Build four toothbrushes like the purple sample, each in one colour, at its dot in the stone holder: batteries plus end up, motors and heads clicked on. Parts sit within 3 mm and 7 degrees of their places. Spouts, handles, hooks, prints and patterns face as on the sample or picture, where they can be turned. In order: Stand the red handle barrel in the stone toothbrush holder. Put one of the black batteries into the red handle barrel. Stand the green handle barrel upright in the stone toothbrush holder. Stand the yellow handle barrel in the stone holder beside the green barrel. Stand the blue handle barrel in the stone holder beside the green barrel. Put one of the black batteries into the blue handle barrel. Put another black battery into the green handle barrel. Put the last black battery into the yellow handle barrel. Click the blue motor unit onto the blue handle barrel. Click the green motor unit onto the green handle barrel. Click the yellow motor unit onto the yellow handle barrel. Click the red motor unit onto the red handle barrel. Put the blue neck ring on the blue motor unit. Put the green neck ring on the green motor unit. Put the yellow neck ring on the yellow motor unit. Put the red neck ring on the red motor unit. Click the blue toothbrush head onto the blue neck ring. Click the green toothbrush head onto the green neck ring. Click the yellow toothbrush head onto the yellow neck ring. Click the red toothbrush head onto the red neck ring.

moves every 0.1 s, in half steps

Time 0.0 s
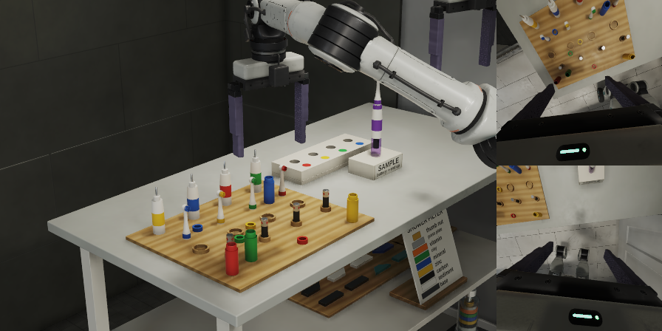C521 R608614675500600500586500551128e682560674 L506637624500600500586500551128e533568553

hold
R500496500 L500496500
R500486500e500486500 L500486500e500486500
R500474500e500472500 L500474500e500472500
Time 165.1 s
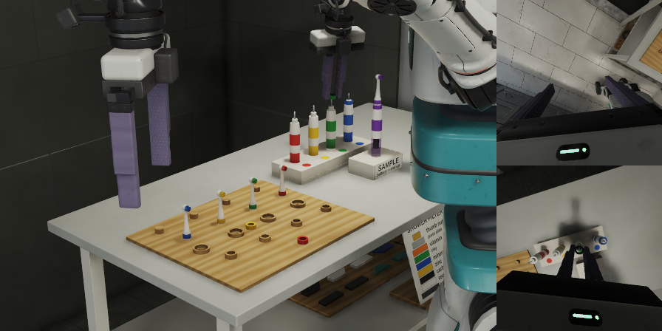C521 R548651755494599516593500536021e616566710 L466599488500600500516500599128e537530463

R500524500
R500526500
R500526500
R500520500
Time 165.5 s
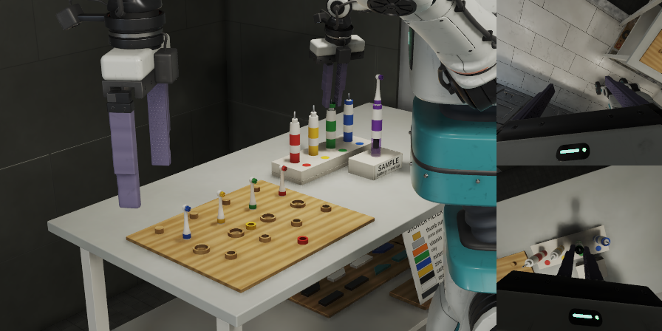C521 R548657755494599516593500536021e615567710 L466599488500600500516500599128e537530463

R500514500
R500508500
hold
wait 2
R500498500500498500519
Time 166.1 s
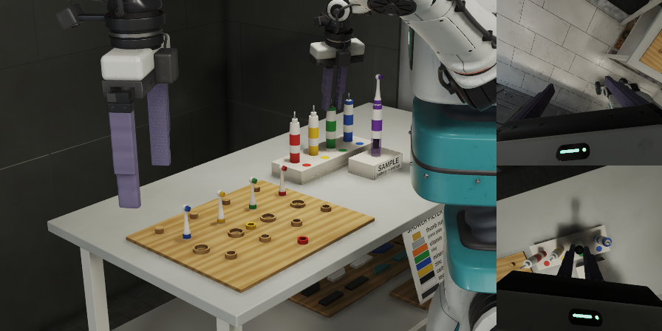C521 R548658755494599516593500536021e614567710 L466599488500600500516500599128e537530463

hold
hold
hold
hold
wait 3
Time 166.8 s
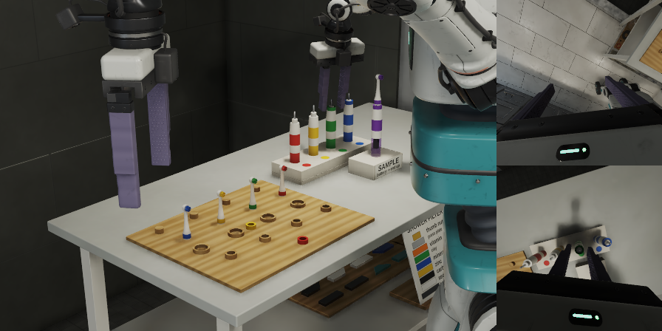C521 R548658755494599516593500537040e614567710 L466599488500600500516500599128e537530463

R500484500500502500500
R498462498
R491440481500506500500
R481430459502510500500
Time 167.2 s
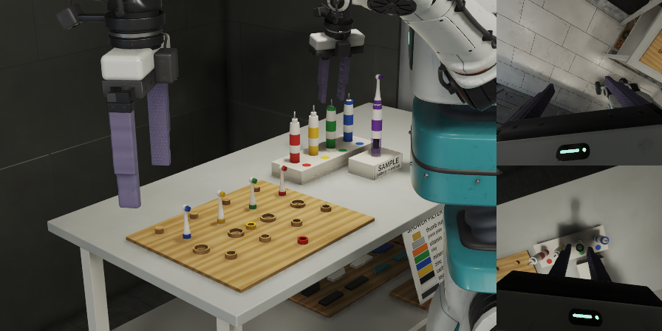C521 R547651754494598516594500535040e616566710 L466599488500600500516500599128e537530463

R468452432502512500500
R455484411502514500500
R452510405500514500500
R452524405500516500500
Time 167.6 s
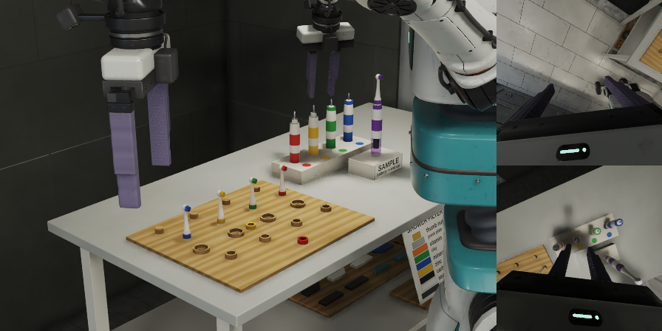C521 R538645736495598519597500525040e614566710 L466599488500600500516500599128e537530463

R454532405502516500500
R454532405502516500500
R454532405502518500500
R454532405500518500500
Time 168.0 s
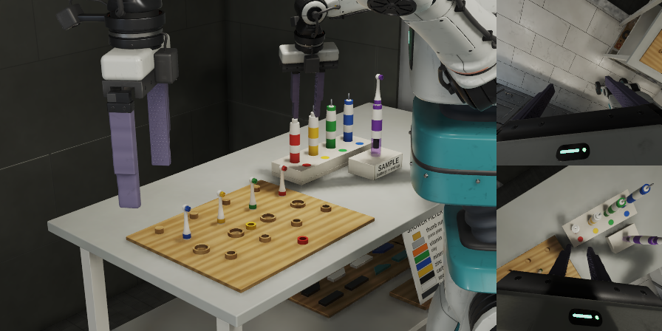C521 R528652715498598521599499513040e603573712 L466599488500600500516500599128e537530463

R452530405500518500500e422538499
R452530405502518500500e418534495
R454530405502518502500
R454532405502518502500
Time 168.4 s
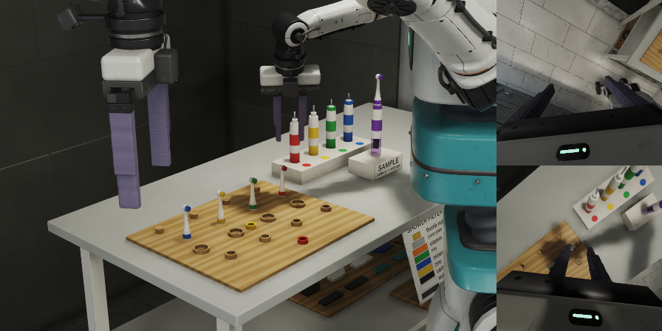C521 R518658694501597523600500499040e584581711 L466599488500600500516500599128e537531463

R454532405502518500500
R454530405502516500500
R454530405502516500500
R456532405502516500500
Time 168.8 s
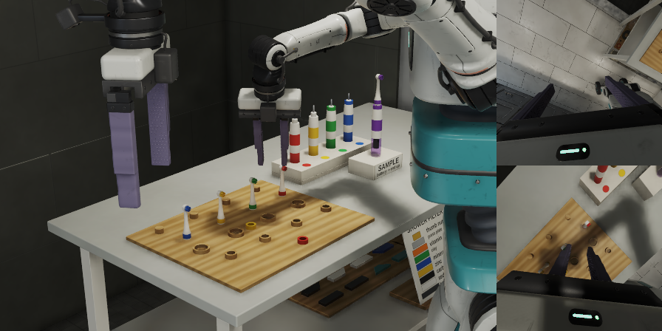C521 R507665673504597524599499486040e564591702 L466599488500600500516500599128e537531463

R456538407502514500500
R457544413500512502500
R464554428500510502500
R475560448500508502500
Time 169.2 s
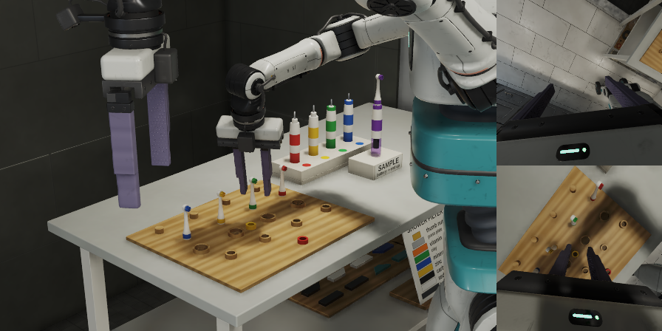C521 R498675655506597525597500476040e549600689 L466599488500600500516500599128e537531463

R488550473
R497534492
R498516500500500500500
hold
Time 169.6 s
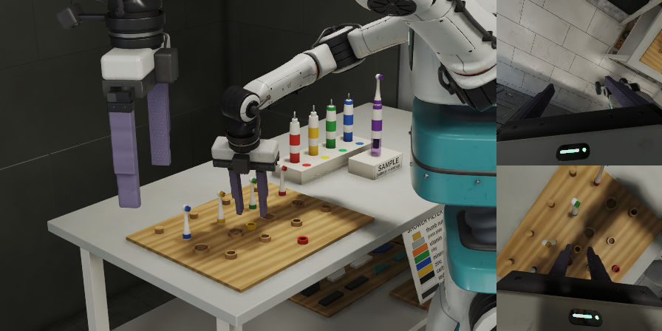C521 R497683651507597525597500474040e546604684 L466599488500600500516500599128e537531463

R500500500
hold
hold
R498518502500500502500
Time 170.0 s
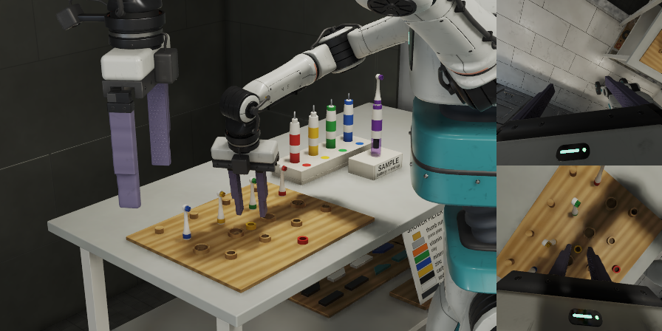C521 R497683651507597525597500474040e547604684 L466599488500600500516500599128e537531463

R498534504
R500536502
R498528502
R500516500
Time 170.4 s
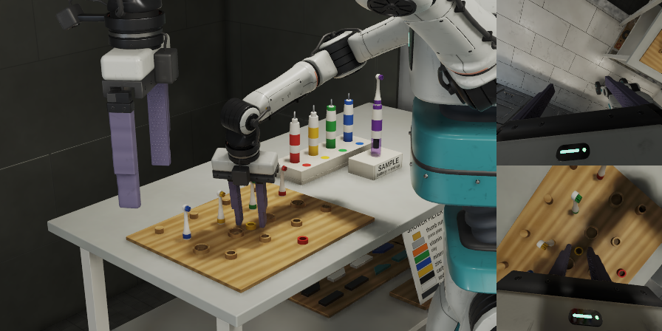C521 R496690652506597525597501474040e547606683 L466599488500600500516500599128e537531463

hold
hold
R500500500500500500460
hold
hold
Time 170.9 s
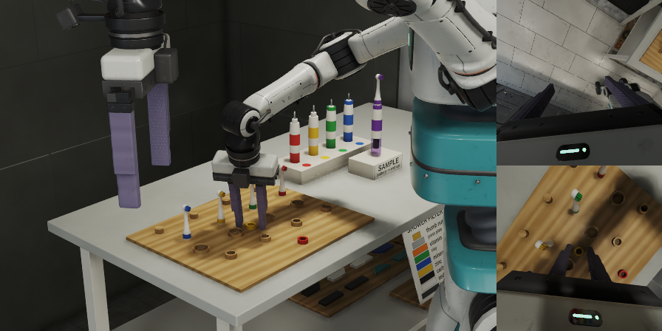C521 R496691652506597525597501474040e547607683 L466599488500600500516500599128e537531463

hold
hold
hold
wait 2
R500482500
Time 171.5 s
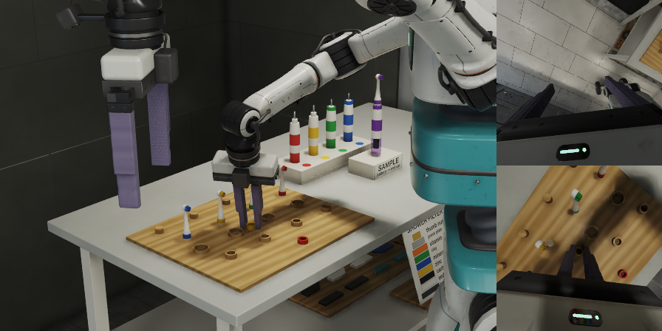C521 R496691652506597525597501474021e547607683 L466599488500600500516500599128e537531463

R502460502
R507434516500496500500
R514418537500492500500
R524422560500488498500
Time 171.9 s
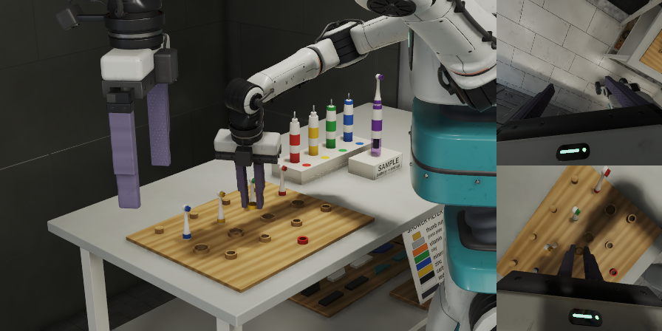C521 R498678656504597525597501477021e550600689 L466599488500600500516500599128e537531463

R533436580500486498500
R538450593500484500500
R542460595500484500500
R542466597502482498500
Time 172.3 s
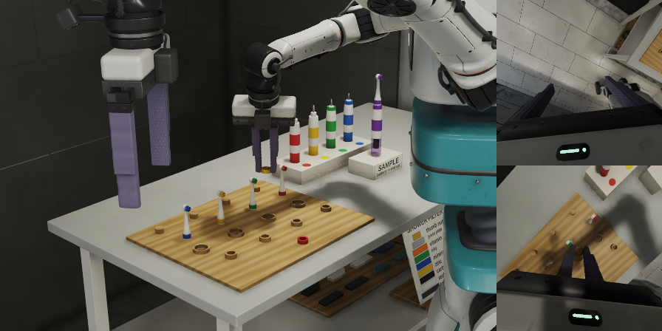C521 R506666675501597525599501489021e565591703 L466599488500600500516500599128e537531463

R540466597500482498500
R540466599500482500500
R540466599500482500500
R542468597502482500500
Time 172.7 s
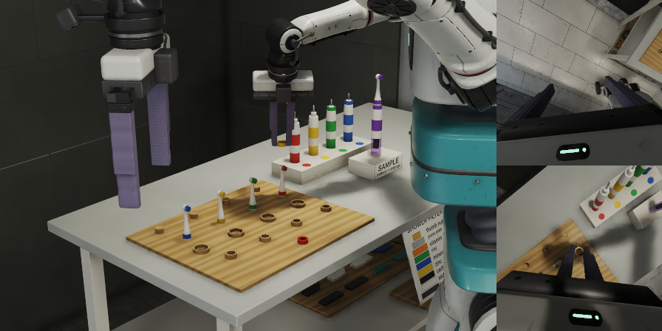C521 R515658696498597525600501503021e584582711 L466599488500600500516500599128e537531463

R540466597502482500500
R542466597500482498500
R542466599500482498500
R540468599502484500500
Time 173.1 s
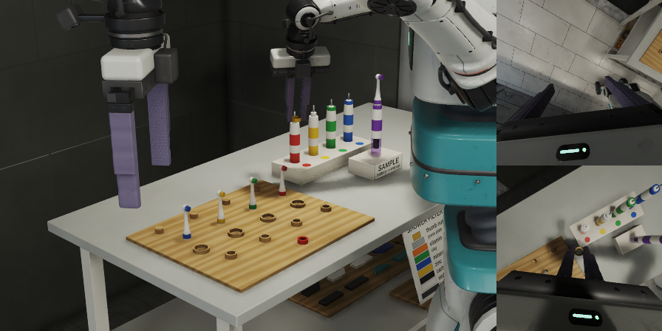C521 R524651718495597525599501517021e601574712 L466599488500600500516500599128e537531463

R540468597502484500500
R540472593500484500500
R539478589500488500500
R530496568502492500500
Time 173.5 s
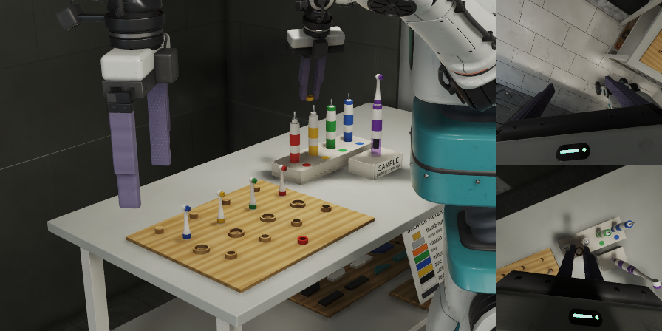C521 R533645738492597524596501528021e612568711 L466599488500600500516500599128e537531463

R517512543502494500500
R509524521
R504526506
R500516500500500500500
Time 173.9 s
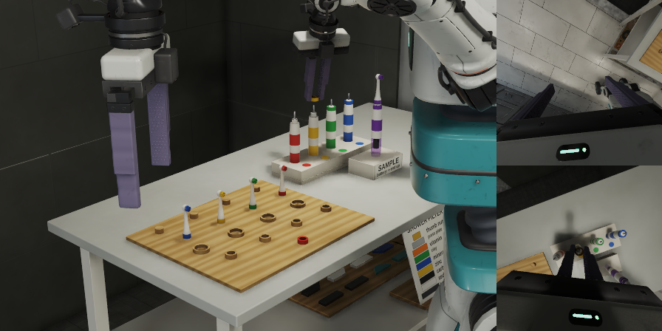C521 R536649744491597525595501530021e613567710 L466599488500600500516500599128e537531463

hold
hold
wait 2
R498506498
R498514496
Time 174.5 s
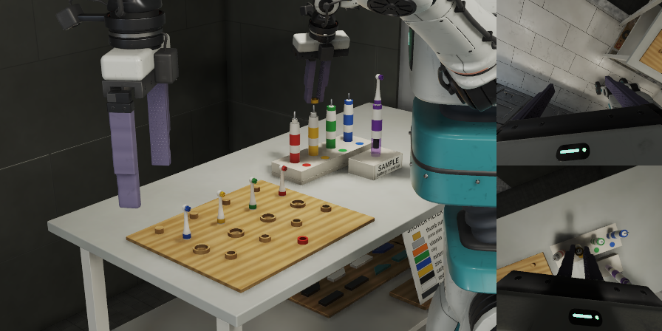C521 R536650744491597524595501530021e613568711 L466599488500600500516500599128e537531463

R498520498
R498524500
R500526500
R502526500
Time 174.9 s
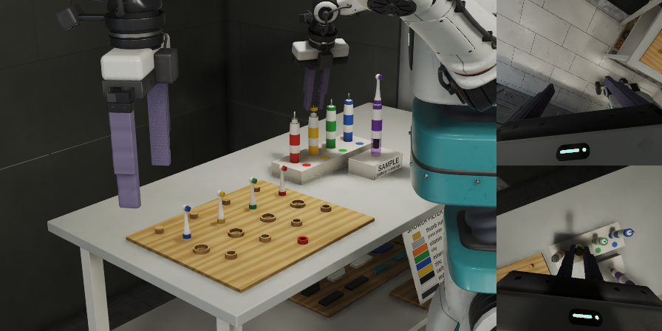C521 R535655743491597524595501530021e612568711 L466599488500600500516500599128e537531463

R500520500
R500514500
R500508500
hold
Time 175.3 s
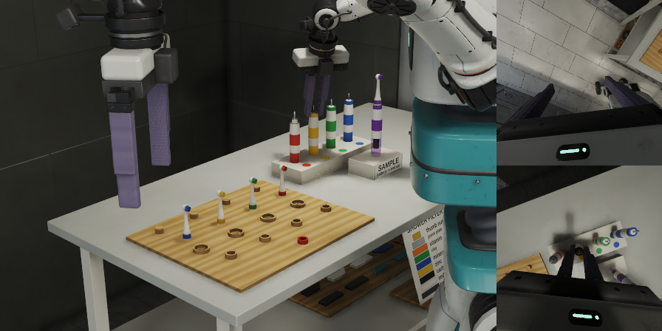C521 R535658744491597524595501530021e611569711 L466599488500600500516500599128e537531463

R500500500
hold
R500500500500500500519
hold
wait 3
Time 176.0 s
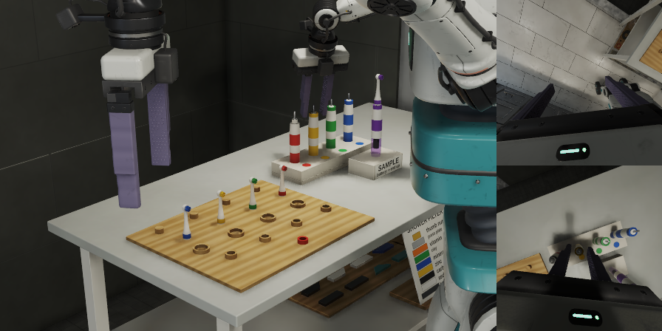C521 R536658744491597524595501530040e611569711 L466599488500600500516500599128e537531463

hold
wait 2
R500484500
R498468494
R496454472498500500500
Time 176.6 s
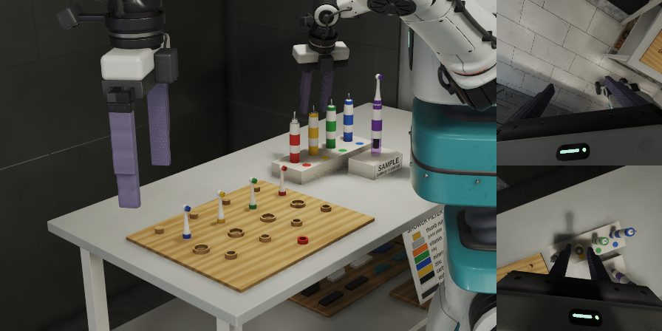C521 R535655743491597524595501530040e612568711 L466599488500600500516500599128e537531463

R495452448496500498500
R491474421
R488500405496498498500
R488520399494498498500
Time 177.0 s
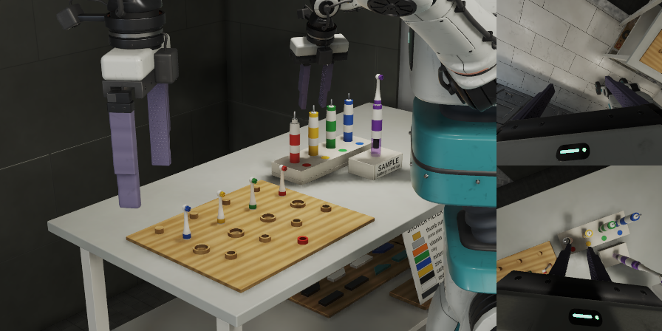C521 R534649727492597522595501531040e612568711 L466599488500600500516500599128e537531463

R488528397494500498500
R488530397494500498500
R488530399494498498500
R488532399494498498500
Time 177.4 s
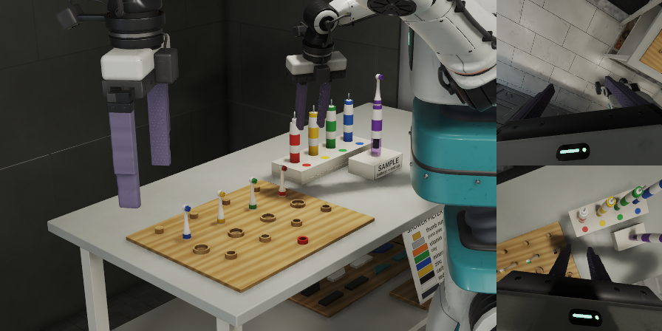C521 R531655705493598519595501531040e606572712 L466599488500600500516500599128e537531463

R488532399494498498500
R488530399494498498500e444526503
R490530399494500498500
R486528399494500500500
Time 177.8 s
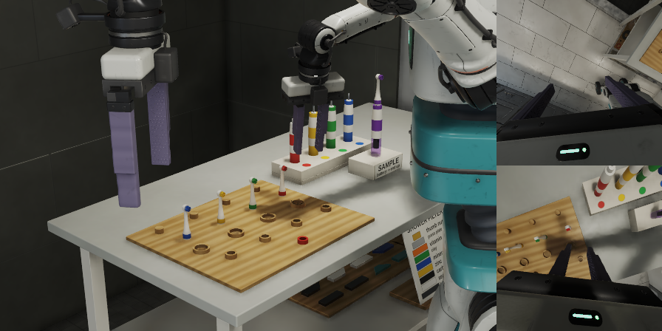C521 R528662683495599515595500532040e593578712 L466599488500600500516500599128e537530463

R490532397492498498500
R490532399494498498500
R488530399494498498500
R488530399494498498500
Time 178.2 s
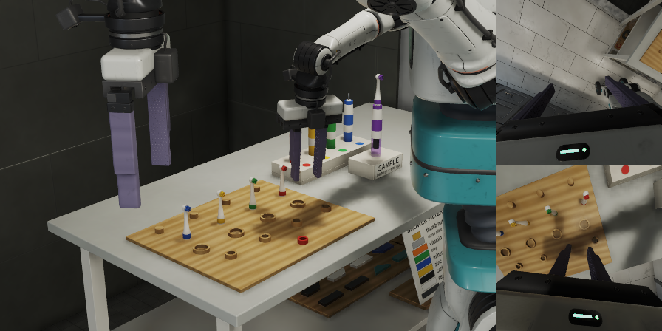C521 R526669660496599511594500533040e578588708 L466599488500600500516500599128e537530463

R488532401494500498500
R488534401
R490536407496498500500
R492536427496498500500
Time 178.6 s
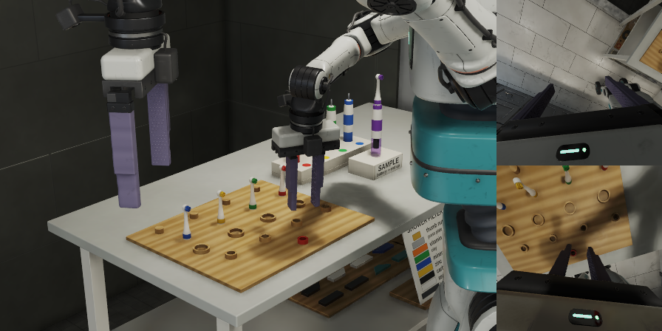C521 R523676639498600508594500534040e562600698 L466599488500600500516500599128e537530463

R495538454
R497534476
R500526492e496506496
R500514500
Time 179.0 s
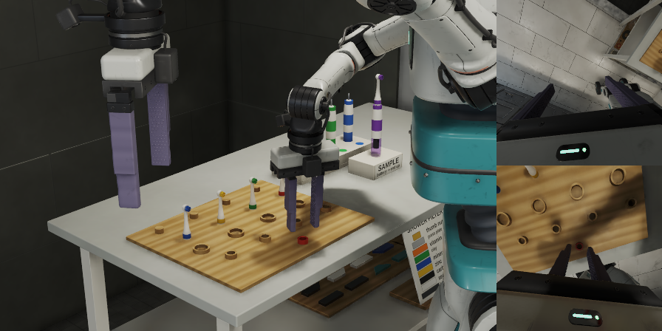C521 R523684632498600507594500534040e558604693 L466599488500600500516500599128e537530463

R500504502
hold
hold
hold
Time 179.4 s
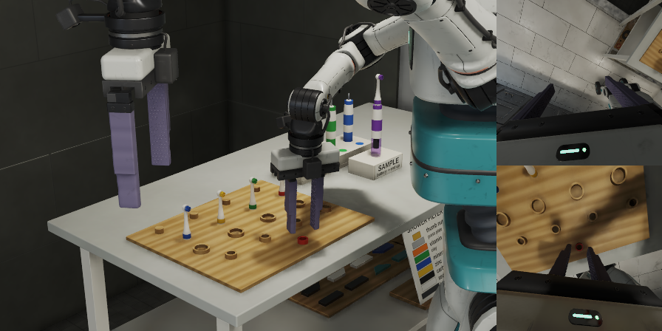C521 R523684632498600507594500534040e558604694 L466599488500600500516500599128e537530463

R500516500
R498532500498500500500
R500534500
R500526500
